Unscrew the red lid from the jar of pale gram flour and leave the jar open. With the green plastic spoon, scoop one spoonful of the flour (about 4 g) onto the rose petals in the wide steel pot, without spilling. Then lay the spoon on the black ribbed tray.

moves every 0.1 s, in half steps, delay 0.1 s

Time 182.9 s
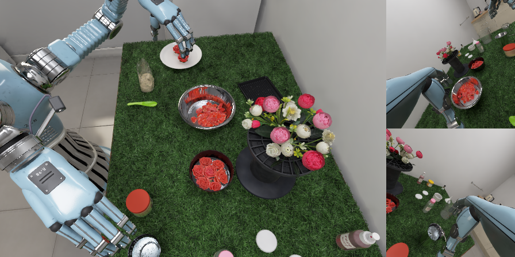C558 R455611270500600500578500437108t516523626i525655627m507655627r489656622l472656603e366574245 L477615402500600500422500563108t516477626i525345627m507345627r489344622l472344603e410627452

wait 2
Rr500488503l500497502
Rr499453501l502470515
Ri501500500r500421477l507429508
Rr502426450l509414472
Rr502459453l504443448
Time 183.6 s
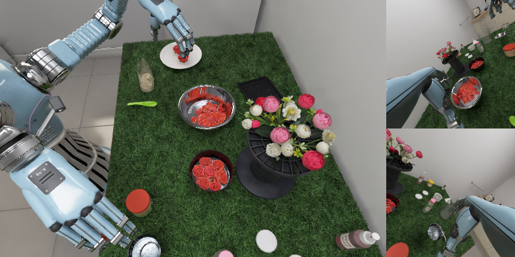C558 R455611270500600500578500437108t516523626i525655627m507655627r488604621l475619618e366574245 L477615402500600500422500563108t516477626i525345627m507345627r489344622l472344603e410627452

R500500500r501489478l502479459
Rr501499497l500498480
Rr500499497l501499493
Rr500500496l501501496 L498498500
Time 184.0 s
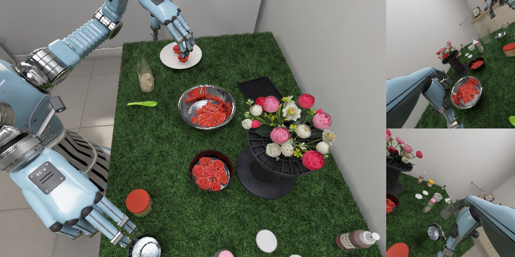C558 R455611270500600500578500437108t516523627i526655627m507655627r490564577l479561568e366574245 L477615402500600500422500563108t516477626i525345627m507345627r489344622l472344603e410627452

R498498500r500499497l501500498 Lr500508502l500501501
Rr500500498 Lr499536503l502522513
Rr500500498 Li501500500r500573484l506564512
Lr501577459l508587480
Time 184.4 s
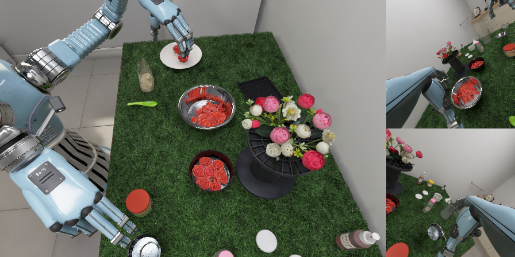C558 R455611270500600500578500437108t516523626i526655627m507655627r490563573l479561563e366574245 L477615402500600500422500563108t516477626i525345627m507345627r488358625l473350608e410627452

Lr501550450l505565450
hold
Lr501503491l501504474
Lt500501499r501501497
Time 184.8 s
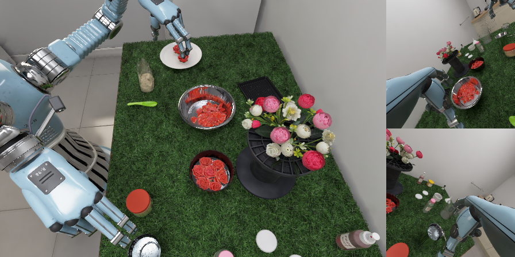C558 R455611270500600500578500437108t516523626i526655627m507655627r490563573l479561563e366574245 L477615402500600500422500563108t516478627i526345627m507345627r490436576l479439572e410627452

Lt500500499r500501497l501500495
Lr500501497e513510494
Lt500501500e527522485
Lr500500499e532528482
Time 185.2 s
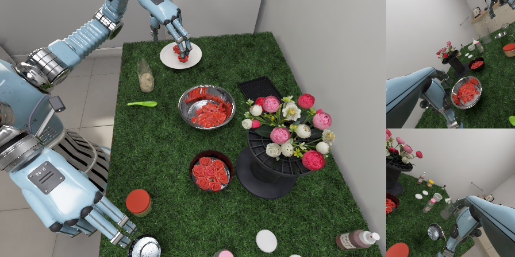C558 R454611270500600500578500437108t516523626i526655627m507655627r490563573l479561563e366574245 L476615402500600500422500563108t516475626i526345627m507345627r490437572l479439563e411628452

Le534522480
Rt500502500i500498500m500498500 Lt500498500i500502500m500502500e532524480
R498508498504500499500t500508502i500488500m500488500 L498502487500506500500t500492502i500512500m500512500
R494508501507500493500t500510502i500488500 L493502472500514500500t500490502i500512500
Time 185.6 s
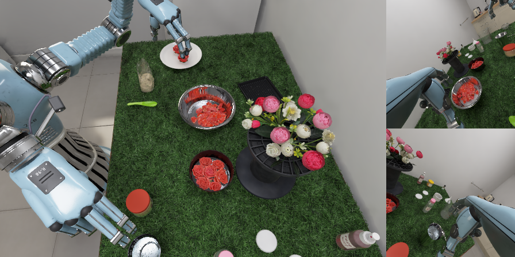C558 R455611270500600500578500437108t516523626i526655627m507655627r490563573l479561563e366574245 L477616402500600500422500562108t516477626i526345627m507345627r490437572l479439563e418634448

R489518502512500490500t500510500i500495500m500495500 L490506455500520500500t500490500i500512500m500512500
R492524500514500489500t500507499i500496500m500496500 L489508439498526500500t500493499i500505500m500505500
R492528500517500487500t500503499 L489510433496532499500i500505500m500505500
R490530500519500485500 L487510432496532501500t500500499
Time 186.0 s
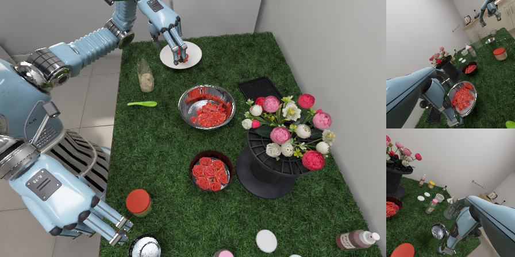C558 R453614271506599508578500437092t516535627i526644627m506644627r490563573l479561563e363577241 L475617392500600499432501573088t516465627i526360627m506360627r490437572l479439563e421634446

R489530502519500485500 L487510432498532502500t500499498
R489530502519500485500t501500500i500499500m500499500 L487510432496532499500t500497499
R489530502519500485500t500501501i500497500m500497500r500500497l501500498 L487510432496532499500t500497500
R488530500517500485500t500499499i499500500m501500500r500500499l501500500 L487510432496532499500t500499500m500501500
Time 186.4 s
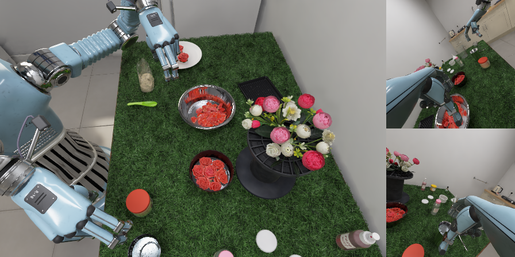C558 R452621272518596522578500437089t516535627i526641627m506641627r490563573l479561563e357583235 L472619377499600498452502588085t516464627i526363627m506362627r490437572l479439563e426633443

R490532500517500485500t500502499i500498500m500498500r500500498l501500499 L487512432496532501500t500496500i500503500m500503500r500500497l501500498
R489532502519500485500t500500499i500502500m500501500r500500501l500500501 L489512433496532501500t500499500i500501500m500501500r500500499l501500500
R489532502519500485500t500501501i500499500m500498500r500500499l501500500 L489510433496532499500t500498500i500499500m500499500
R489532502519500485500t500501500i500502500m500502500r500501500l500500501 L487510432496532499500r500500501
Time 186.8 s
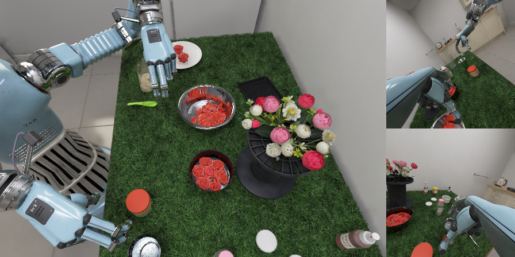C558 R450628273528589535578500437087t517536627i525639627m507640627r491563571l480561562e351591230 L470622362498600496475503597079t516460627i526364627m506364627r491437571l479439561e431630440

R489532502519500485500 L487510432496532499500
R490534500520500483500m500502500 L489510433496530501500
R489536502521500484500 L489510433494530501500
R487540502522500482500 L489510433494532499500
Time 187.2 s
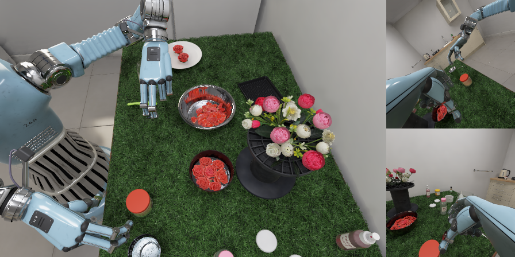C558 R449635274539579547578500437088t517537627i525641627m507641627r491563572l479561562e345600226 L467624347497600495499505600080t516459627i526363627m506363627r491437572l479439562e437624435

R489542504524500482500 L487510432496532499500
R489546504524500482500 L487510430496532501500
R489540504520500483500e471552492 L492510437496528501500
R491532502514500489500 L494508448496522499500
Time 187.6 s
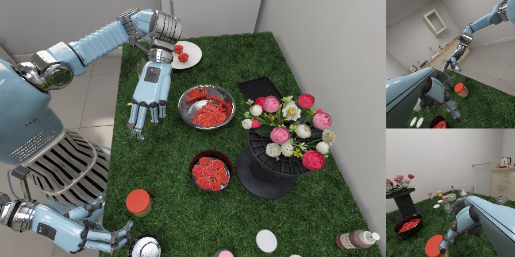C558 R447643275548564560578500437088t517537627i525641627m507641627r491564572l479561562e338613223 L464627332495600494525507597080t516459627i526363627m506362627r491437572l479439562e444612428

R493528505512500492500 L495506454494520499500
R497528506510500492500e487554502 L494506446494524499500
R499530504510498492500e482590509 L490510435496528499500
R500532502507500493500e479608514 L487510430496530499500
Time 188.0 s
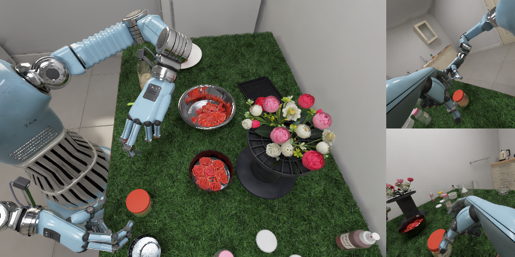C558 R446650277553554565578500437088t517537627i525641627m507641627r491564572l479561562e334623223 L463629321494600493542509590080t516459627i526363627m506362627r491437572l479439562e452612417

R498530502505500497500e481606523 L487510430496532499500
R500532502502500498500e484598529 L487512430496532499500
R502534502e488590532 L488516424496534499500
R502524502e493562525 L487520430498532500500
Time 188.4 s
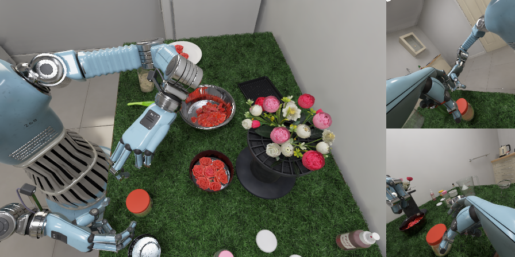C558 R446656277554550568578500438088t517537627i525641627m507641627r491564572l479561562e330645227 L460631305492599492563511577080t516459627i526363627m506362627r491437572l479439562e463622395

L487524440498528500500
L490528455498520500500
L494532468498514500500
L498540481498508500500
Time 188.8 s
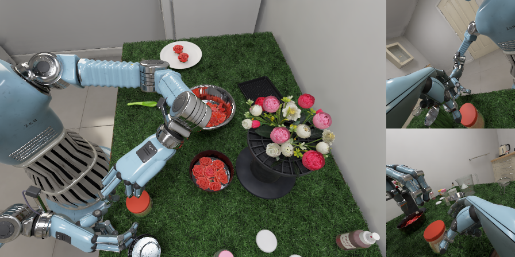C558 R446660277554550568578500437088t517537627i525641627m507641627r491564572l479561562e329653230 L457637291490599493578512562080t516459627i526363627m506362627r491437572l479439562e465626375

L500550492
L498548498
L500540502
L500524502
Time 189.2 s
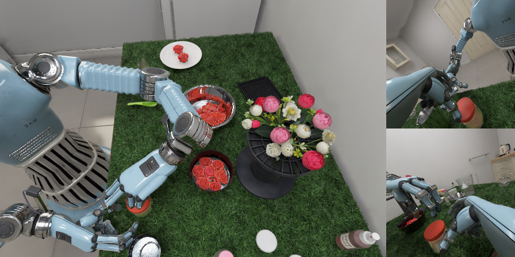C558 R446660277554550568578500437088t517537627i525641627m507641627r491564572l479561562e329653230 L457647289489599493580513558080t516459627i526363627m506362627r491437572l479439562e465631372

hold
hold
hold
hold
R505506507e506526513
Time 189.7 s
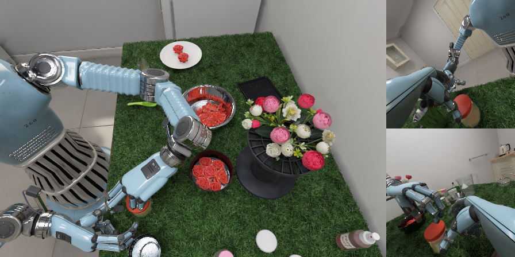C558 R446659277554550568578500437088t517537627i525641627m507641627r491564572l479561562e329653230 L457650289490599493580513559080t516459627i526363627m506362627r491437572l479439562e464633373

R509514514e511552529
R515522519e515580550
R518524524e516600572
R519528526e518610597
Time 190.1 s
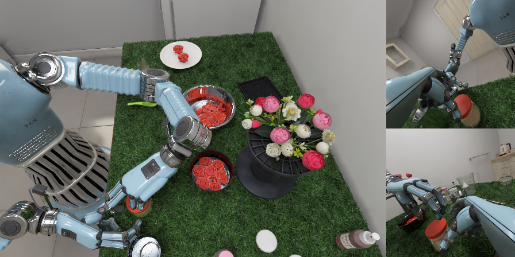C558 R448662280554550568578500438088t517537627i525641627m507641627r491564572l479561562e331663236 L457650289490599493580512559080t516459627i526363627m506362627r491437572l479439562e464633373

R520526524e518608618
R517522520e518590618
R511518514e515564601
R504510509e507534560
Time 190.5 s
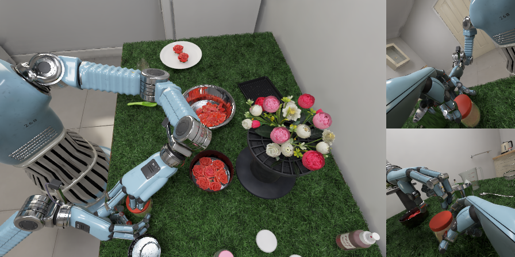C558 R452668285554550568578500438088t517537627i525641627m507641627r491564572l479561562e335685259 L457650289490599493580512559080t516459627i526363627m506362627r491437572l479439562e464633373

hold
hold
hold
hold
R500500500
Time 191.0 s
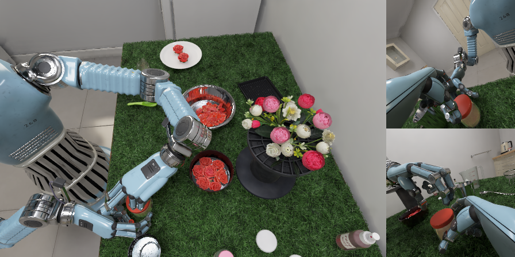C558 R453669286554550568578500437088t517537627i525641627m507641627r491564572l479561562e336689267 L457650289490599493580513559080t516459627i526363627m506362627r491437572l479439562e464633373

Rt499505500i500495500m500495500
hold
Rt500505500i500495500m500495500
Rt500505500i500495500m500495500
Rt500505500i500495500m500495500
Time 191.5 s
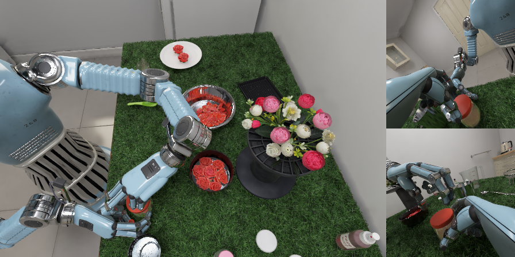C558 R453669286554550568578500438076t516543628i525636627m507636627r491564572l479561562e336689267 L457650289490599493580513559080t516459627i526363627m506362627r491437572l479439562e464633373

Rt500505500i500495500m500495500
Rt500505500i500495500m500495500
Rt500505500i500495500m500495500
Rt500499500i500501500m500495500
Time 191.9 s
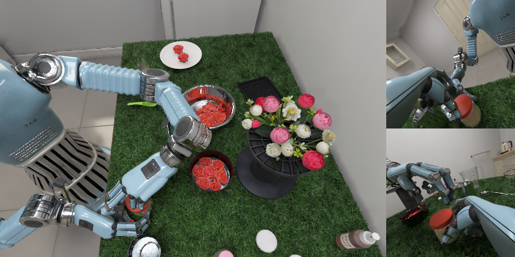C558 R453669286554550568578500437063t516550628i525630627m507629627r491564572l479561562e336689267 L457650289490599493580513559080t516459627i526363627m506362627r491437572l479439562e464633373

Rt500501500i500499500m501500500
Rt500504500i500497500m500498500r500500499l501500499
Rt500508500i500494500m500496500r500499496l501500497
Rt500510500i500493500m499494499l501500496
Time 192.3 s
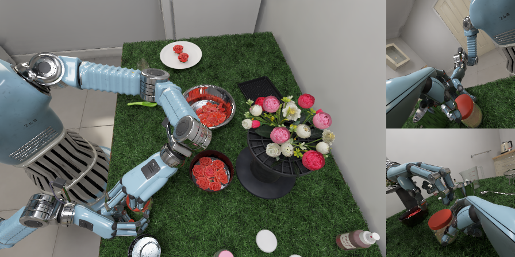C558 R453669286554550568578500438059t516552628i526628627m507627627r491563571l479561562e336689267 L457650289490599493580513559080t516459627i526363627m506362627r491437572l479439562e464633373

Rr499500496
Rt501510500i499491500m500494500r499500496l501500497
Rr500500496l501500497
Rr500500496l501500497
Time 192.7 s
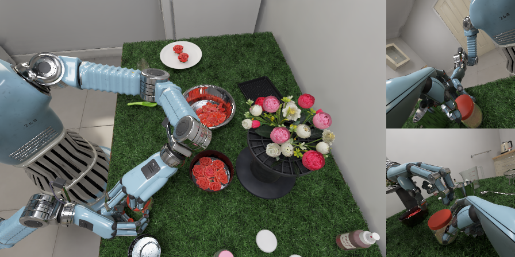C558 R453669286554550568578500437055t516555628i526627627m507625627r491562566l479561557e336689267 L457650289490599493580513559080t516459627i526363627m506362627r491437572l479439562e464633373

Rr500500496l500500497
hold
Rr499500496l500500497
L500500500
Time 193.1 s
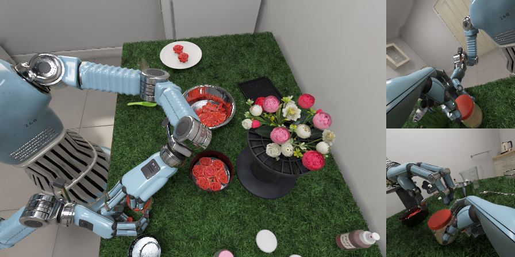C558 R453669286554550568578500437055t516555628i526627627m507625627r491562562l479561554e336689267 L457650289490599493580513559080t516459627i526363627m506362627r491437572l479439562e464633373

Re494494511 L500502500e496492501
R500502500r500502498l500501498e489488514 Le494488501
Re485484513 Le492486500
Re485480513 Le490486500
